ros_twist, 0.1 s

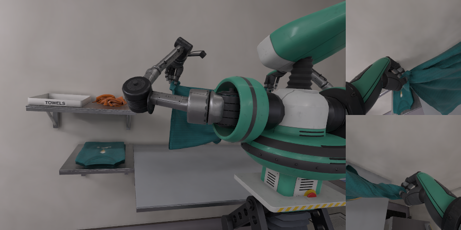R 490 -294 1341, 21 -8 -97, 95 -22 22, 0, tips 18 47 121, 22 61 125, 4 57 124, -13 54 122, -27 56 110. L 494 275 1338, 27 0 -96, -96 1 -27, 1, tips 16 -44 122, 18 -61 126, 3 -59 125, -12 -55 122, -28 -55 109. Base. Camera -476 514 1354, 95 -24 -19, -22 -97 9

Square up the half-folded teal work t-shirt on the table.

right_twist: {linear: {x: -0.019, y: 0.002, z: -0.005}, angular: {x: -0.06, y: 0.12, z: -0.65}}
right_gripper: {position: 0.000}
right_thumb: {thumb_x: 0.000, thumb_y: 0.000, thumb_z: 0.000}
right_index: {index_x: 0.000, index_y: 0.000, index_z: 0.000}
right_middle: {middle_x: 0.000, middle_y: 0.000, middle_z: 0.000}
right_ring: {ring_x: 0.000, ring_y: 0.000, ring_z: 0.000}
right_little: {little_x: 0.000, little_y: 0.000, little_z: 0.000}
left_twist: {linear: {x: -0.024, y: -0.001, z: -0.008}, angular: {x: 0.00, y: 0.00, z: 0.00}}
left_gripper: {position: 0.000}
left_thumb: {thumb_x: 0.000, thumb_y: 0.000, thumb_z: 0.000}
left_index: {index_x: 0.000, index_y: 0.000, index_z: 0.000}
left_middle: {middle_x: 0.000, middle_y: 0.000, middle_z: 0.000}
left_ring: {ring_x: 0.000, ring_y: 0.000, ring_z: 0.000}
left_little: {little_x: 0.000, little_y: 0.000, little_z: 0.000}
cmd_vel: {linear: {x: 0.000, y: 0.000}, angular: {z: 0.00}}
